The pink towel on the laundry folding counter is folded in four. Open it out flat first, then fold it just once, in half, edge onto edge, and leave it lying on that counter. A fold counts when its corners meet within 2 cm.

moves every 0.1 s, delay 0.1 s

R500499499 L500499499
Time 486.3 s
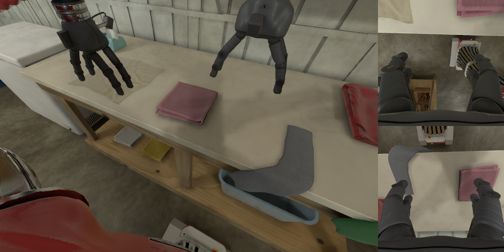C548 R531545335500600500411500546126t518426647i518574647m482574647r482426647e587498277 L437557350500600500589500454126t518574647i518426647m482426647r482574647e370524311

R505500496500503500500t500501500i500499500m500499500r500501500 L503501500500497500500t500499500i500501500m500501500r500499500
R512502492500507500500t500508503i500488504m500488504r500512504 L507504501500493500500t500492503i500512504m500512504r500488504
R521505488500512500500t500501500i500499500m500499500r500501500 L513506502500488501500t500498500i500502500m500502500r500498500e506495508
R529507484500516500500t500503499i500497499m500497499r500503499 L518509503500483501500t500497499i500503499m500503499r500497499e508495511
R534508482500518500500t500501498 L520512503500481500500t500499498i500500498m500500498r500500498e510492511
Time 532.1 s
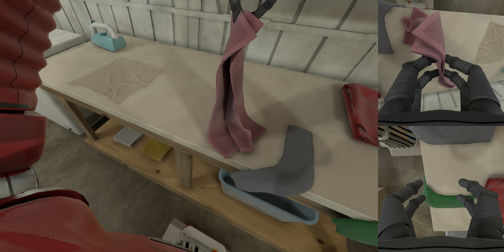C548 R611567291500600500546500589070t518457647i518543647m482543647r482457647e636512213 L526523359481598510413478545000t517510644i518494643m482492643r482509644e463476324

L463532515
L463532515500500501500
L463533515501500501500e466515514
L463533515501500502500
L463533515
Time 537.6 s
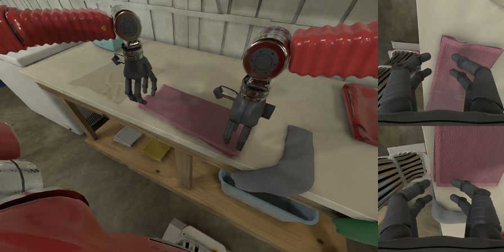C548 R531586322501600500553500585040t518472647i518528647m482528647r482472647e597508275 L455586371500600500544500590040t518528647i518472647m482472647r482528647e386522328

R488502504 L499499495500509500500
R494501502 L500499497500505500500
R498499500
hold
hold
hold
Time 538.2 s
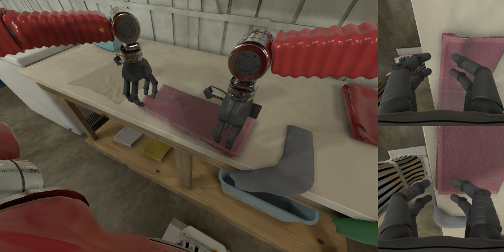C548 R526587323500600500554500584040t518472647i518528647m482528647r482472647e592509279 L455587369500600500554500584040t518528647i518472647m482472647r482528647e385523327

hold
R500508498500502500500e499501501 L499507501499501500500
R500517498499503501500 L498516503499502500500
R500522498499503501500 L498522505499503500500
R499522498499503501500 L499523505499503501500e504502504
R499518497 L499518503e505499504
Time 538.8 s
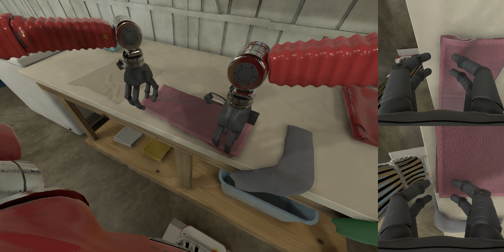C548 R526593323499600499556501583041t518472647i518528647m482528647r482472647e592512280 L454593370500600499556501583040t518528647i518472647m482472647r482528647e386524328

R500513498500501500500 L499512501500501500500e502501502
R500510499 L500509499
R500509499t500502500i500498500m500498500r500502500 L500509499t500498500i500502500m500502500r500498500
R500505500t500504499i500496499m500496499r500504499 L500505501t500496499i500507498m500506498r500494498
R501501501t500510497i500486496m500486496r500514496 L501501501t500487496i500519494m500519494r500481494
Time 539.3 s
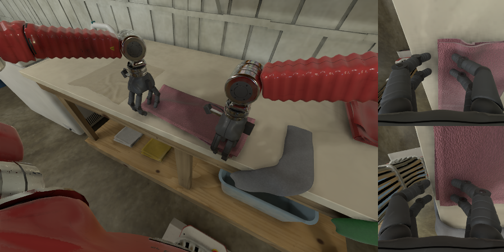C548 R526601323499600498558502581041t518472647i518528646m482528646r482472647e592516281 L454601371499600498558502581040t518528647i518472647m482472647r482528647e387525329

R501501501t500502500i500498500m500498500r500502500 L501501501t500477491i500533486m500533486r500467486
R501501501t500502501i500497501m500498501r500502501 L501500501t500470486i500540478m500540478r500459478
R501500501t500505499i500493499m500493499r500507499 L501499501t500477490i500530484m500530484r500470484
R502500502499501501500t500519493i500475491m500476491r500527489 L501498502t500486495i500519491m500521490r500478490
R502500502498500502500t500531484i500461478m500461478r500541476 L501499502498500501500t500489497i500516494m500518493r500482493
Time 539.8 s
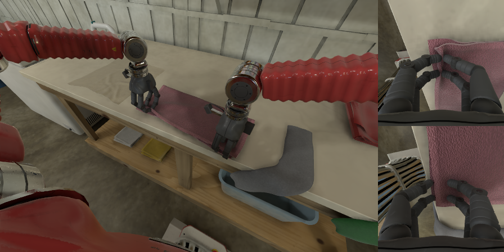C548 R527602324499600499558502581025t518478646i518519645m482519645r482479646e592517281 L455602372499600498558502581001t518510641i518494640m482491640r482508640e388525330

R501499501497500502500t500528486i500464478m500464478r500537477 L502498502497500503500t500488496m500519492r500481492
R502498502496500503500t500521490i500472483m500470483r500529483 L502498502496500503500m500519492r500482492
R502498502495500503500i500471482m500470482r500530482 L501498502496500503500t500486494i500519491m500522490r500479490
R502498503495500504500t500522488i500468480m500468480r500532480 L502499503495500504500t500485493i500521489r500478488
R502498503495500504500t500523487m500467479r500533479 L502499503495500504500t500482491i500525486m500527485r500473485
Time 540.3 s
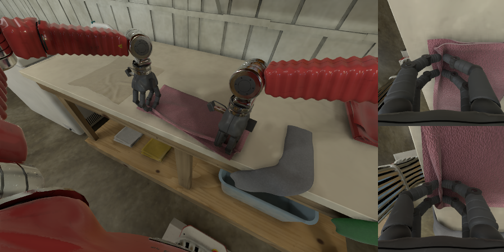C548 R528602325495600494558508581001t518491642i518508642m482509642r482492642e593520281 L456602374496600493558508581001t518510643i518493642m482491643r482508643e393524333

R503499503i500467478m500466478r500534478 L502499503497500502500t500477487i500530480m500533479r500468479
R502499502t500524486i500466478r500534477 L502499502t500476486i500532478m500534477r500466477
R501499502m500465477r500535477 L502499502t500475485i500534477m500536476r500465476
R502499502i500466477r500535476 L502499503t500475485i500534476m500536475r500464475
R502500502t500525485 L502500503
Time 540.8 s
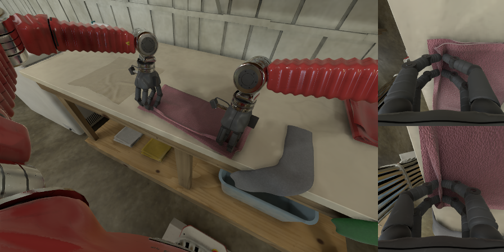C548 R529601326491599488558515580001t518491643i518508642m482509643r482492643e594522281 L457601375492599488557515581000t518509644i518493643m482491643r482508643e397523336

R502500502m500465476 L501500502
L501499501
R500497501 L501497501
R501488502502500498500 L502488503502500499500
R503477504504500497500e498479497 L503477505504500497500
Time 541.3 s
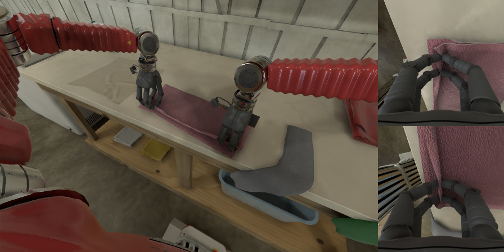C548 R529602327491599488558515580001t518491643i518507643m482508643r482492643e594522281 L458601376492599488557515581000t518509644i518493643m482491643r482508643e398523337

R503468504506500496500e499475495 L504468506506500496500
R503465504507500495500e498476495 L505466506507500495500
R504469504506500496500e499478494 L505469507506500496500
R503475504504500497500e499483495 L504475506504500497500
R501487501502500498500 L502487502502500498500
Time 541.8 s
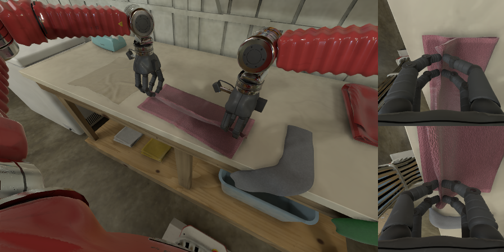C548 R532587330498600498558503581001t518491643i518508643m482509643r482492643e593510279 L461586380499600498558503581000t518509644i518493643m482491643r482508643e395519334

hold
L499499500
hold
hold
hold
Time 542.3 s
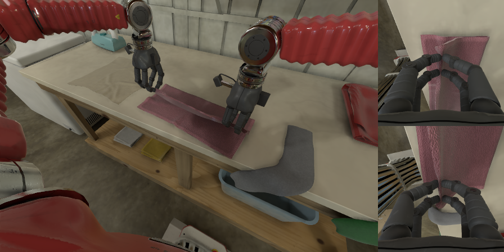C548 R532584331500600500558500581001t518491643i518508643m482509643r482492643e593508278 L461583381500600499558500581000t518509644i518493643m482491643r482508643e395519333

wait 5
R506492508502500499500 L506492508503500499500
R513484518505500497500 L513485518505500497500
R520478527507500495500 L520478526507500495500e515490507
R522475532508500494500 L523475531508500494500i500534476e518489508
R524472534509500493500 L525472534509500494500e520488508
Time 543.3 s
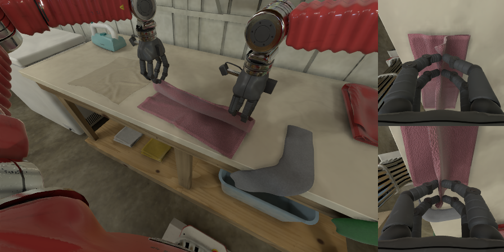C548 R538577340505600507558491581001t518491643i518508643m482509643r482492643e592506278 L468577390506600507558491581000t518509644i518494643m482491643r482508643e398516335

R525473535510500493500 L525473535510500494500m500536475
R526480536511500493500i500465476r500535476 L525479536511500493500
R527488538511500492500m500464475e493497502 L527488538511500492500
R527500539512500491500e493502504 L528500539512500491500
R527509539514500491500t500525485r500535476e494507506 L527510539514500490500
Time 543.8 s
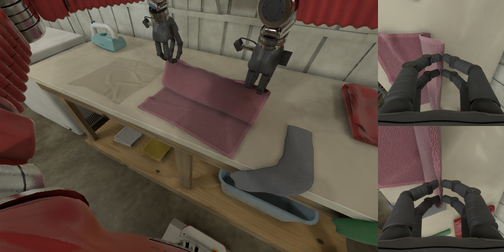C548 R553568361518595525555469577001t518491643i518508643m482509643r482492643e589502278 L483567411518595525555469577000t518509644i518494643m482492643r482508643e410513340

R527515537514500491500e496512507 L526515537514500490500
R526517536514500490500e495515508 L526517536514500490500t500474484
R523523533513500491500r500535476e495519509 L524523533513499491500
R521530530512500492500e494522510 L521530530512499492500
R519533528512500492500i500464475e492522509 L520533527512500492500r500463474
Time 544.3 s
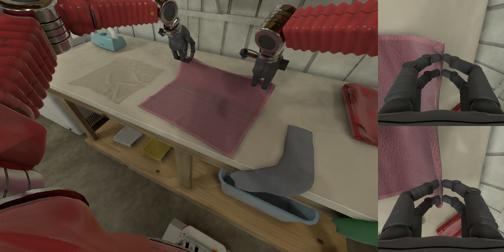C548 R568577381533582546548443567001t518491643i518508643m482509644r482493643e586509282 L497577431533582546547443567000t518509644i518494643m482492643r482508644e419520345

R517532524511500493500 L517532524511500492500
R514529520508500495500m500463474 L514529520508500494500
R511525516505500497500 L511524516506500496500
R508521511503500498500 L509521511
R506517508 L506517508
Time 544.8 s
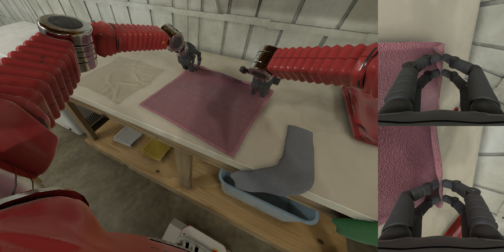C548 R576593393541572557542430558001t518492643i518509644m482509644r482493643e581522287 L505593443541571557541430558000t518509644i518494643m482492643r482508644e428532348

R503509504 L503509505
R501502501
hold
hold
hold
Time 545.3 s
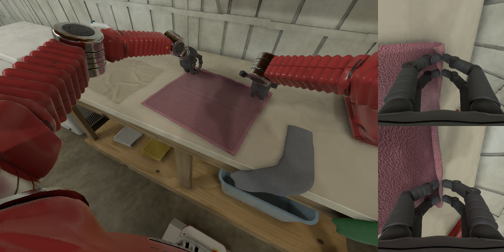C548 R578597395541571557542429557001t518492643i518509644m482509644r482493643e580527288 L507596445541571557541429558000t518509644i518494643m482492643r482508644e433536349

Rt500521488i500468479m500467479r500530481 Lt500478488i500529481m500531481r500468479
Rt500506497i500487493m500486493r500512494 Lt500493496i500511494m500512494r500486493
Rt500490502i500508501m500507501r500490502 Lt500509501i500489502m500491502r500508501
Rt500485504i500515503m500514503r500483504 Lt500514503i500483504m500484504r500515503
Rt500483503i500518503m500516502r500481504 Lt500515503i500480505m500481504r500518503
Rt500490502i500513502r500487503 Lt500509502i500487503m500487502r500513502
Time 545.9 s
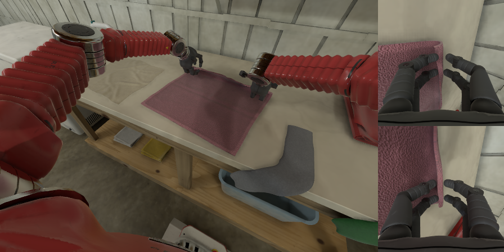C548 R578597395541571557542429557013t518484645i518513644m482514645r482487644e580527288 L507597445541571557541429558013t518516645i518487644m482487644r482513645e432536349

Rt500497500i500505500m500505500r500496500 Lt500503500i500495500m500495500r500505500
Ri500501500r500499500
R499491498t500499500i500501500m500501500r500499500 L499491498499500500500t500501500i500499500m500499500r500501500
R497479496498499501500t500499500i500501500r500499500 L498479496498500501500m500499500r500501500
R493468490496500503500t500497500i500503500m500503500r500497500e506477494 L493468490496500503500t500503500i500497500m500497500r500503500
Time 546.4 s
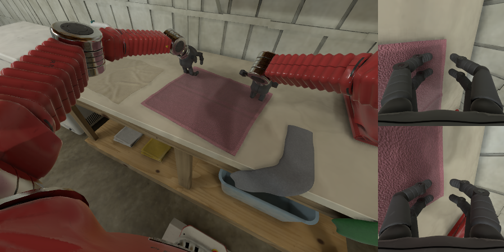C548 R577595394541571557542430558035t518474647i518525646m482525646r482475647e580526288 L506594444541572557541430559034t518525646i518475646m482475646r482525646e432535348

R488464482494500505500 L488463482494500505500
R482467474491500506500 L481467474491500506500
R476478466489500508500e509477491 L476479465489500508500e476475494
R473486461487500509500e509480491 L473486461488500509500
R472488459487500509500e509485492 L472487460487500509500
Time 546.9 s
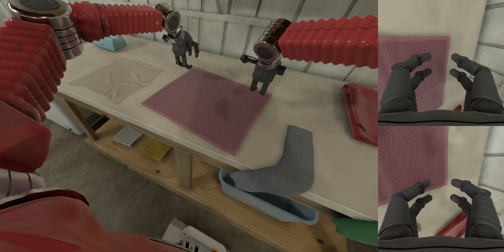C548 R568581382532583546548444567040t518472647i518528646m482528646r482472647e585513284 L497581432532583546548444568039t518528646i518473646m482472646r482528646e423523346

R471488459487500509500e508487492 L471488459487500509500
R471488459487500509500e507489493 L471488459487500509500
R471489459487500509500e506491494 L472489460487500509500
R472490460487501509500 L472489460487500509500
R472496460488501508500 L471495459488500508500
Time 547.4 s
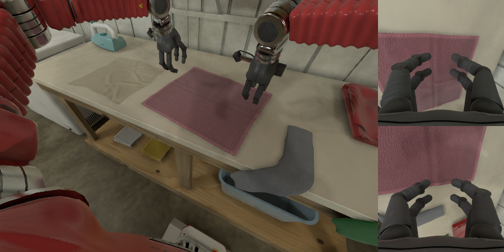C548 R552575359517595525555470578040t518472647i518528646m482528646r482472647e589506279 L482575410518595525555469578039t518528646i518472646m482472646r482528646e411516341

R472505460490500507500 L472504459489500507500
R472512461491500506500e504501498 L472513461491500506500
R473516462492500506500 L473517462492500506500
R473517463493500505500 L474518463492500505500
R475518464493500505500 L475517464492500505500
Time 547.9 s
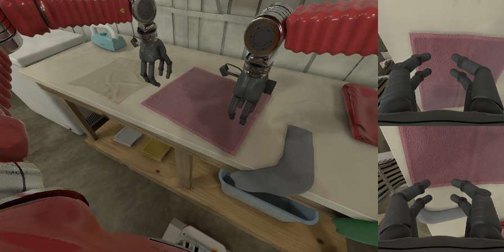C548 R538580340507599510558488581040t518472647i518528646m482528646r482472647e592506278 L468580390507599510557488581039t518528646i518472646m482472646r482528646e398517335

R479515469494500504500 L479515469494500504500
R484511476495500503500 L484511477495500503500
R490505486497500502500 L490506486
R496502494 L496502494498500501500
Le501496500
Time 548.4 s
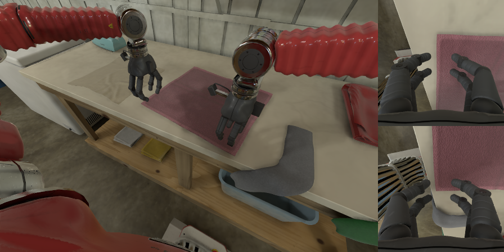C548 R528587326500600500558500581040t518472647i518528646m482528646r482472647e593510279 L458587376501600500558499582039t518528646i518472646m482472646r482528646e390521330

hold
hold
R499500499 L499500499
R497507499500501500500e497501502 L498508499501501500500
R494516498e494505505 L497516499
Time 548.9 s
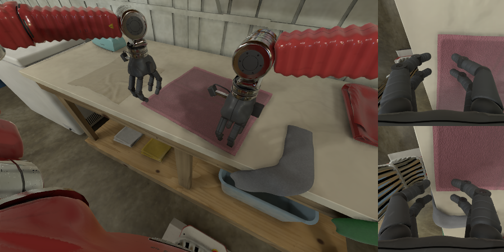C548 R528588326500600500558500581040t518472647i518528646m482528646r482472647e593510279 L457588376500600500558500582039t518528646i518472646m482472646r482528646e390520331

R492521498501501499500e493510507 L495521499501501499500
R492522497e493511507 L495523499501502499500
R494519497e494507505 L497519499
R496513498e496507504 L499513499
R499510499 L499510499501500500500
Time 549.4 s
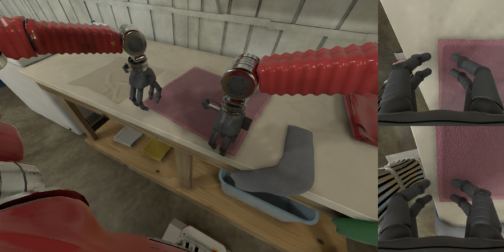C548 R525599325501600501559499580040t518472647i518528646m482528646r482472647e590514282 L456599376501600501560499580039t518528646i518472646m482472646r482528646e389524330

R500508500t500502500i500499500m500499500r500502500 L499508499t500499500i500501500m500501500r500498500
R500505500t500503499i500496499m500496499r500504499 L500505500t500497499i500504499m500504499r500496499
R501501501t500510497i500486496m500486496r500514496 L501501501t500488497i500517495m500518495r500482495
R501501501t500502500i500498500m500498500r500502500 L501501501t500476491i500534486m500534486r500466486
R501500502t500503501i500498501m500498501r500502501 L501500501500500500500t500468485i500543476m500543476r500456476
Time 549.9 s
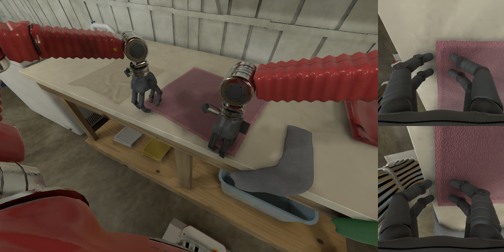C548 R525602325501600501559498580033t518475646i518525645m482524645r482476646e590517283 L456602376501600502560498580031t518524645i518477645m482477645r482524645e389525331

R501499501t500504500i500494500m500495500r500506499 L501499502t500475488i500532482m500532482r500467481
R502499501t500518493i500476491m500476491r500527489 L501498502t500485494i500518492m500522490r500478490
R502500502499500500500t500530485i500460478m500460478r500542476 L502498502499500501500t500489496i500512496m500516494r500483494
R502499502498500502500t500528485i500462476m500462476r500538476 L502498502497500502500t500489496i500512496
R501498502496500503500t500520490i500472483m500470482r500530482 L501499502496500502500t500490497i500512496m500516493r500484493
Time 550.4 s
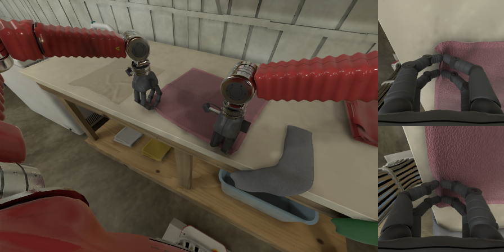C548 R526603326501600500559499581000t518491641i518507641m482509641r482493641e590517283 L457603378500600501560499580000t518509642i518496640m482492642r482508642e390525332

R502497503495500503500 L502498502496500503500t500492497i500512495m500517492r500483492
R502498503495500503500t500521489i500470481m500468480r500531480 L502498502495500504500t500492497
R503498503496501504500t500522488i500469480m500467479r500532479 L502499503495500504500t500489495i500515492m500521490r500480490
R502498502t500523487i500468479m500466478r500533478 L502499503t500485493i500521488m500526486r500475486
R502498502499500501500r500534477 L502499502t500481489i500525483m500531481r500470481
